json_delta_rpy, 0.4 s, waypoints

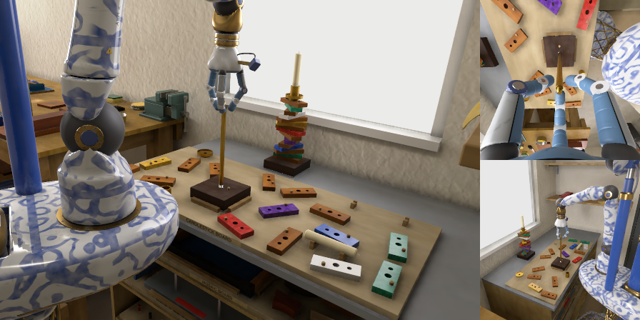R 400 129 279, 0 0 -100, -99 15 0, 22, tips 0 -19 147, 16 9 146, -16 10 146. Base. Camera -49 -721 499, 48 80 -36, 87 -49 5

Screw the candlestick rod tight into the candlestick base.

{"arm": {"position": {"x": 1.1, "y": -1.2, "z": 0.5}, "grip": 0.08, "thumb": {"thumb_x": 0.0, "thumb_y": 6.5, "thumb_z": 0.2}, "index": {"index_x": -3.5, "index_y": -2.7, "index_z": 0.2}, "middle": {"middle_x": 4.8, "middle_y": -2.9, "middle_z": 0.4}}}
